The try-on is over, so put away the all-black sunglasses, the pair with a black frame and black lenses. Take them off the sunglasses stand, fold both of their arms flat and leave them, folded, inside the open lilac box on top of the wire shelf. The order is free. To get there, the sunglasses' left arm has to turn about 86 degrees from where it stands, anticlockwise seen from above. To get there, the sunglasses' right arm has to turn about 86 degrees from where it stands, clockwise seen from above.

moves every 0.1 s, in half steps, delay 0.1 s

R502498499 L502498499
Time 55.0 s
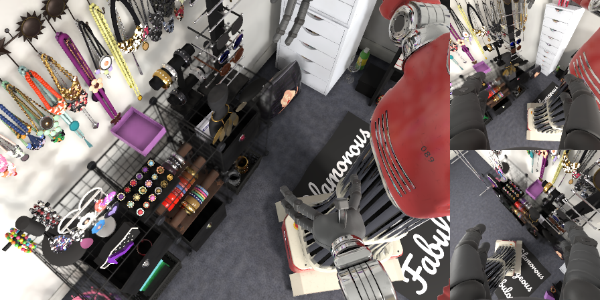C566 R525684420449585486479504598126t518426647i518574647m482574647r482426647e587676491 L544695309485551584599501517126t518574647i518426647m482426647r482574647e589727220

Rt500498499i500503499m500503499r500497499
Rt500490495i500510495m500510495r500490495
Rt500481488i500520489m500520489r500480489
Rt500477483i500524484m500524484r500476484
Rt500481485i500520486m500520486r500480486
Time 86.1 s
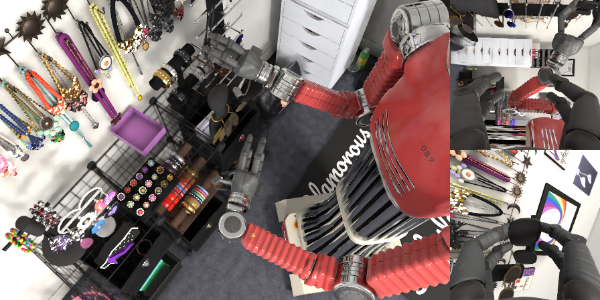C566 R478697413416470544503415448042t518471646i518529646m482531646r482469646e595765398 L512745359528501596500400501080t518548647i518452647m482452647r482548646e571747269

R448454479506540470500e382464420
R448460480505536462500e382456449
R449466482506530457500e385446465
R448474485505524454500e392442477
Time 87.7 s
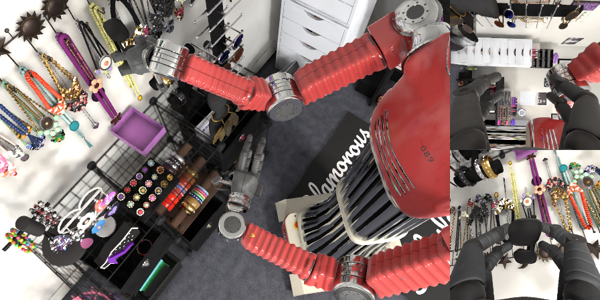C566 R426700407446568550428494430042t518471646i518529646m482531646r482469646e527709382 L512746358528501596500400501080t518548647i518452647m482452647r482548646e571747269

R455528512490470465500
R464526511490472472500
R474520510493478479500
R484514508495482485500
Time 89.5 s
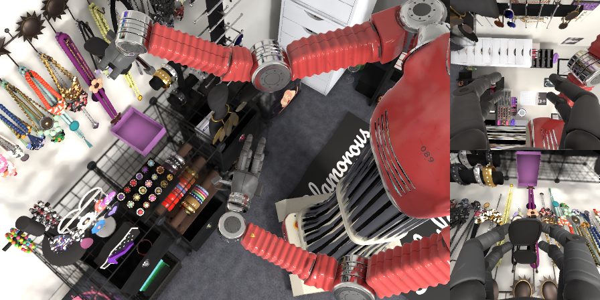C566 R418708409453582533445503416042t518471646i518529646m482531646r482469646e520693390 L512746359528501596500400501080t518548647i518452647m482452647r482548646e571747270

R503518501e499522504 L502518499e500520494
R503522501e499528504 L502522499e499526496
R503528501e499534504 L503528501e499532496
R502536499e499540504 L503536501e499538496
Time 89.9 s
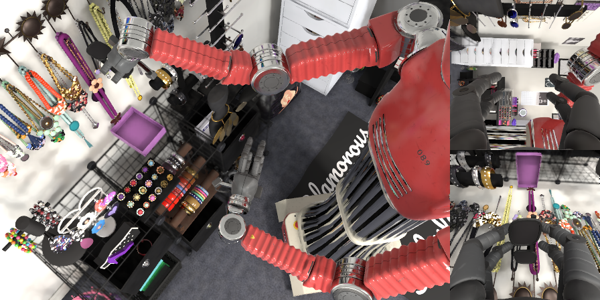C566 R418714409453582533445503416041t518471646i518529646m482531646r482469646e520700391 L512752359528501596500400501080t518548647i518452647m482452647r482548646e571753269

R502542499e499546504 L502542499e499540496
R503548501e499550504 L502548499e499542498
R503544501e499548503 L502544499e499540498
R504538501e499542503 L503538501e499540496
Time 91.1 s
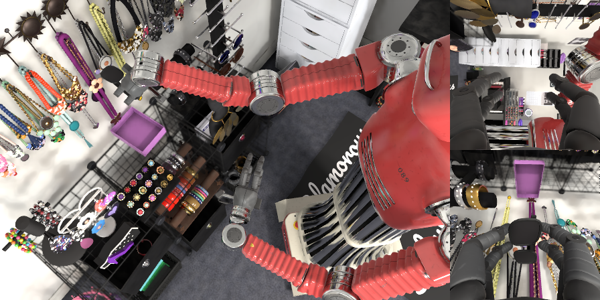C566 R418742409454582533445503416041t518471646i518529646m482531646r482469646e519729393 L512779359528501596500400501080t518548647i518452647m482452647r482548646e570779267

R502536499e496544501 L503538501e499542498
R503538501e496546501 L503536501e499542496
R503536501e496546501 L502536499499500498500e499542496
R502536499e496544501 L502536499e499542496
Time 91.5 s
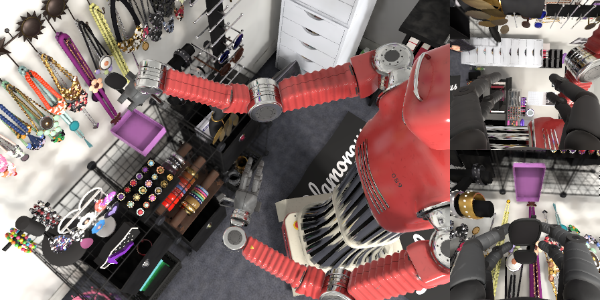C566 R418751409453582533445503416041t518471646i518529646m482531646r482469646e519739393 L512788359528501596500400501080t518548647i518452647m482452647r482548646e570788266

R502536499e496544501 L502536499e499542496
R503536501e496544501 L500536500e499542496
R503534501e496544501 L500536500e499542496
R503536501e494546502 L503536501e499544496
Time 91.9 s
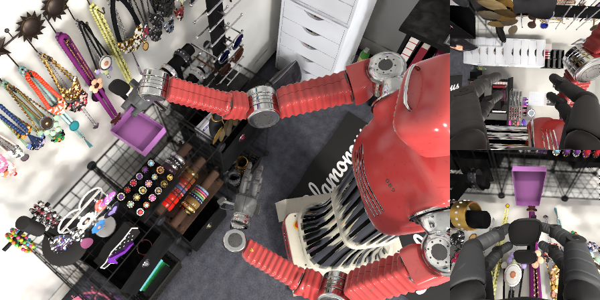C566 R418759409453582533445503416041t518471646i518529646m482531646r482469646e518749393 L512797359528501596499400501080t518548646i518452647m482452647r482548646e569797266

R503540501e494548502 L503540501e499544496
R503538501e496546501 L503538501e499542496
R502532499e494542500 L502532499e499540496
R502534499500500500500e494544500 L502536499e499542496
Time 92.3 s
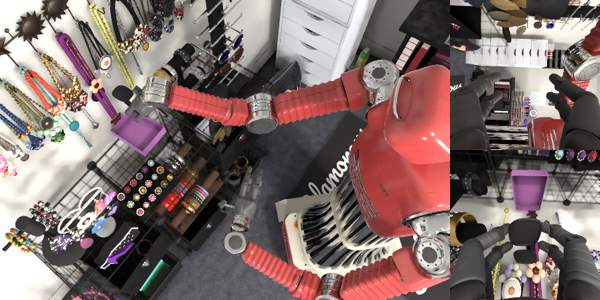C566 R418768409453582533445503416041t518471646i518529646m482531646r482469646e517760393 L512806359528501596499400501080t518548647i518452647m482452647r482548646e569806265

R503536501e494546502 L503538501e499544496
R501534502e494544502 L503534501e499542496
R503534501e494546502 L503536501e499542496
R502534499e494546500 L502534499e498542494
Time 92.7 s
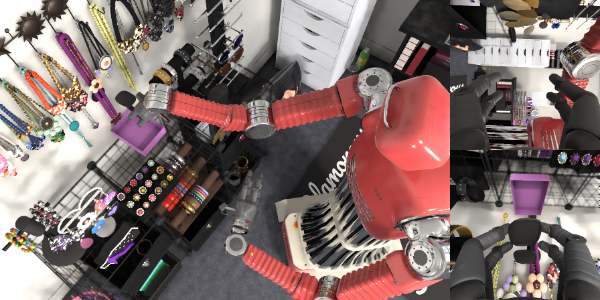C566 R418778409454582533445503416041t518471646i518529646m482531646r482469646e516770394 L512815359528501596499400501080t518548647i518452647m482452647r482548646e568815264

R502536499e494548500 L500536500e498544494
R502536499e492548503 L500536500e496544495
R502534499e492548503 L502536499e498544494
R503534501e492548503 L502536499e498544494
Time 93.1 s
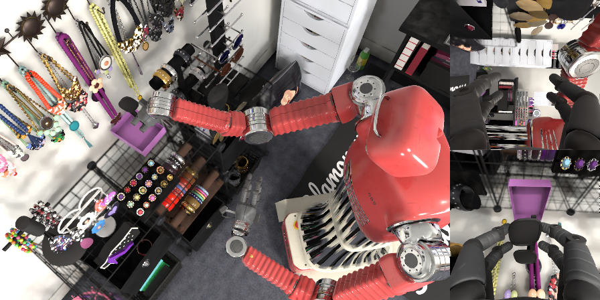C566 R418785409454582533445503416041t518471646i518529646m482531646r482469646e514781394 L512823359528501596499400501080t518548647i518452647m482452647r482548646e568825263

R503536501e492548503 L503536501e498544494
R502534499e492548503 L503536501e498544494
R502534499e492548503 L502536499e498544494
R503536501e492550503 L502536499e496544495
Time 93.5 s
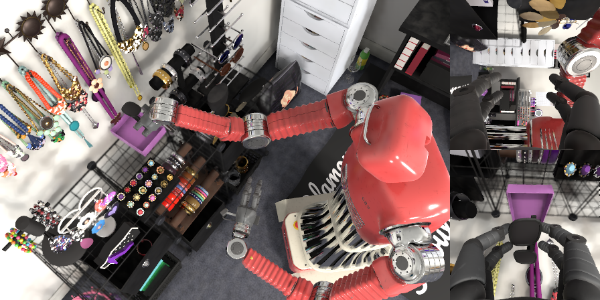C566 R418794408454582533445503416041t518471646i518529646m482531646r482469646e513792395 L513832358528501596499400501080t518548647i518452647m482452647r482548646e567835262

R503532501e491546503 L501532502e496542495
R503526501e489544504 L501528502e495542493
R503518501e489536504 L502520499e495538491
R502510499e493526505 L502512499501500502500e495526493
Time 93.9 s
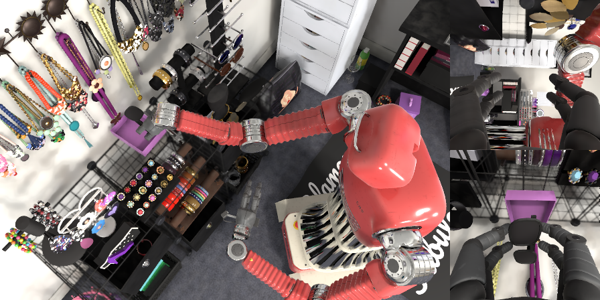C566 R418801409454582533445503416041t518471646i518529646m482531646r482469646e511801396 L512838359528501596499400501080t518548647i518452647m482452647r482548646e566844260

R502502499e496512506 L502506499e499512496
R503498501 L502500499
R503498501
hold
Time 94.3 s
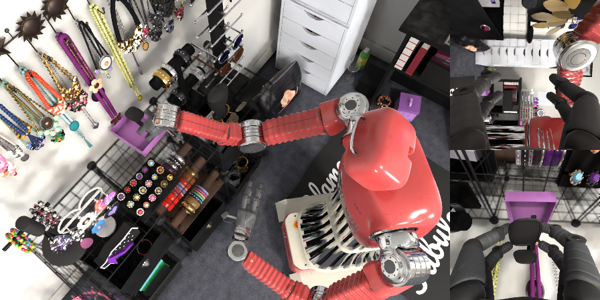C566 R418801409454582533445503416041t518471646i518529646m482531646r482469646e510802396 L512839358528501596500400501080t518548646i518452647m482452647r482548646e566845259

hold
R491512503497502499500
R479522507497502497500
R472528510497500497500
R467532510497500497500
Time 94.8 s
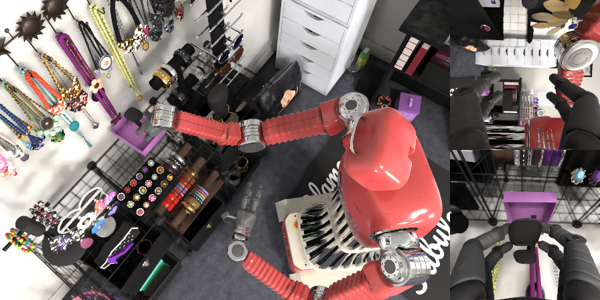C566 R415804410455583532445503417041t518471646i518529646m482531646r482469646e509800397 L512839359528501596500400501080t518548647i518452647m482452647r482548646e566845259

R467536510496502495500
R472536510496502495500
R478534510496500495500
R484532510497500497500
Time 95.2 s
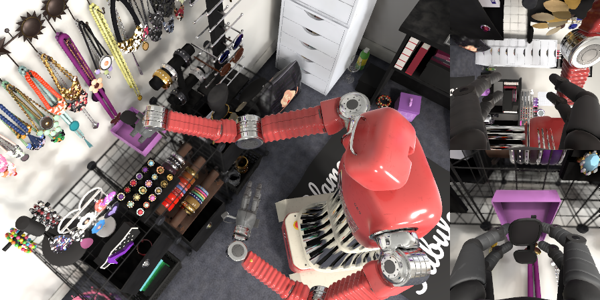C566 R408813412459586530444503417041t518471646i518529646m482531646r482469646e507794398 L512839359528501596500400501080t518548647i518452647m482452647r482548646e566845259

R492526507497500499500
R495520504
R499510503
hold
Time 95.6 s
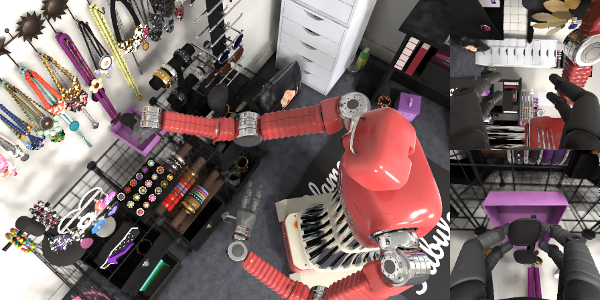C566 R406819413460587529444502417041t518471646i518529646m482531646r482469646e507793399 L512839359528501596500400501080t518548647i518452647m482452647r482548646e566845259

R500496500
hold
hold
hold
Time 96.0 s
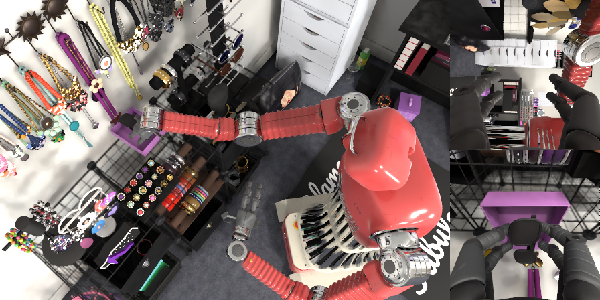C566 R406819413460587529444502417041t518471646i518529646m482531646r482469646e507793399 L512839359528501596500400501080t518548647i518452647m482452647r482548646e566845259

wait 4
R500510500499500498500
R498524501
R497530503
R499530503
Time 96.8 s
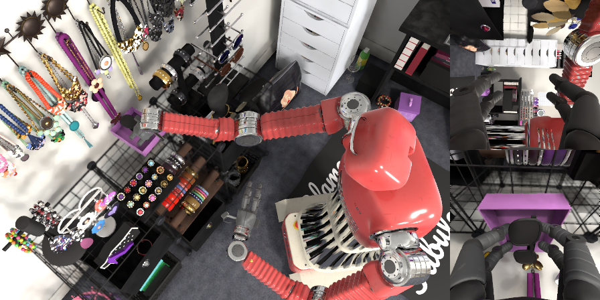C566 R405823413461587529444503417041t518471646i518529646m482531646r482469646e507794399 L512839359528501596500400501080t518548647i518452647m482452647r482548646e566845259

R499526503
R499522503
R499516503
R499510503
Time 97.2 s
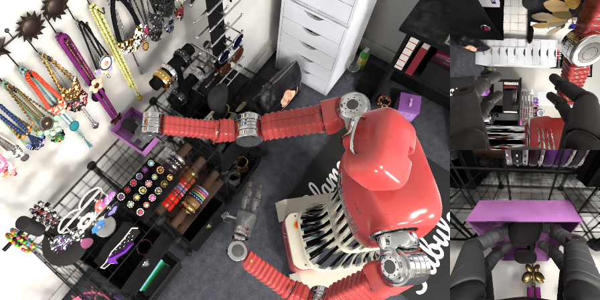C566 R404829414461587529444503417041t518471646i518529646m482531646r482469646e508795399 L512839359528501596500400501080t518548646i518452647m482452647r482548646e566845259

hold
hold
R503498501
hold
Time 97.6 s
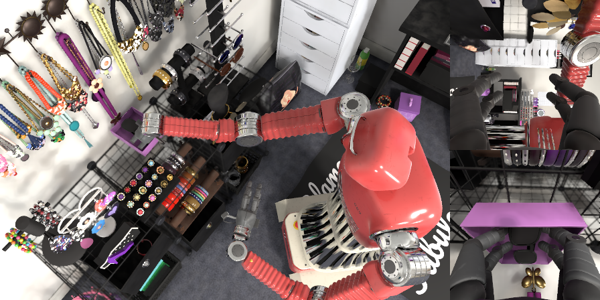C566 R404830414461587529444502417041t518471646i518529646m482531646r482469646e508795400 L512839359528501596500400501080t518548646i518452647m482452647r482548646e566845259

Rt500507498i500488497m500486496r500513497
R503498501499500498500t500502499i500496499m500495499r500504499
Rt500499500i500501500m500501500r500499500
R503498501500500500500
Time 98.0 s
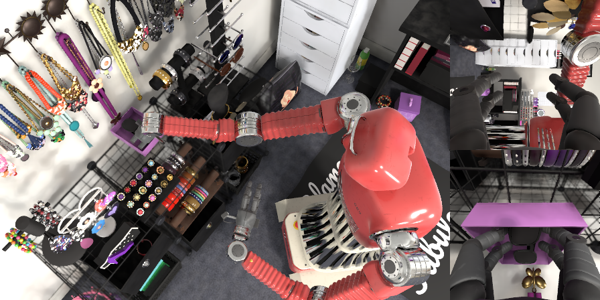C566 R404830414462588528444502417044t518470646i518530646m482532646r482468646e507794400 L512839359528501596500400501080t518548647i518452647m482452647r482548646e566845259

Ri500501500m500501500
Rt500499500i500501500m500501500r500499500
Rt500497500i500503500m500503500r500497500
Rt500493500i500507500m500505500r500494500
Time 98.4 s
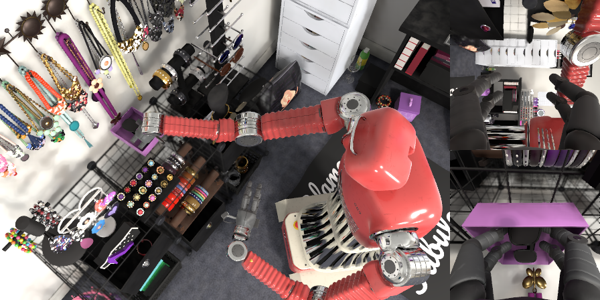C566 R404830414461588528444502417047t518468646i518531646m482534646r482466646e508795400 L512839359528501596500400501080t518548646i518452647m482452647r482548646e566845259

Rt500495500i500509500m500504500r500495500
Ri500509501m500502500r500498500
Ri500507501
Ri500506501
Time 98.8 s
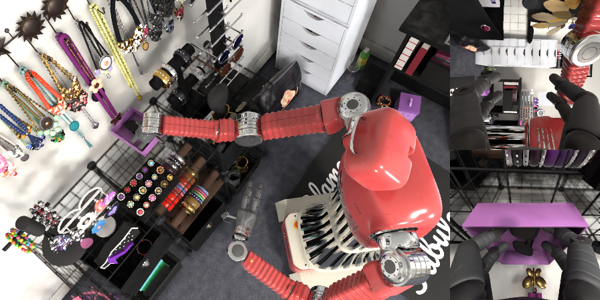C566 R404830414461588528444502417058t518464646i518538646m482537646r482463646e508795400 L512839359528501596500400501080t518548646i518452647m482452647r482548646e566845259

R502496499
R504484499
R507466495
R511444494i500498500
R514432491i500496500
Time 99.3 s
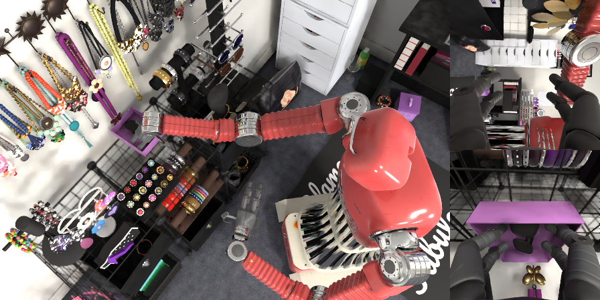C566 R405825413461588528444502417062t518464646i518542647m482537646r482463646e507794399 L512839359528501596500400501080t518548647i518452647m482452647r482548646e566845259

R518420481501500502500
R521410471503500503500i500497500
R523410464504500505500
R522420462504500505500
